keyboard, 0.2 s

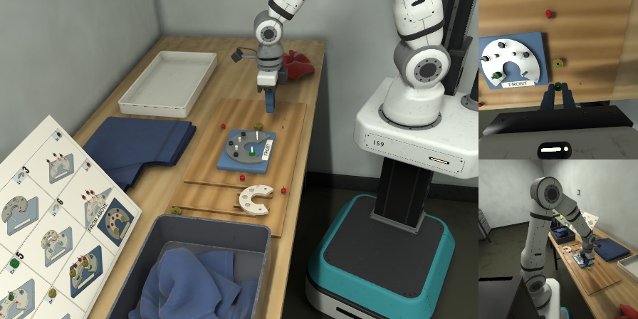R 50 628 1033, 1 100 1, 22 -1 98, 14. Base. Camera 721, -4 62 79, 100 6 0

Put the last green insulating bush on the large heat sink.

> a21 r5 s37 x14
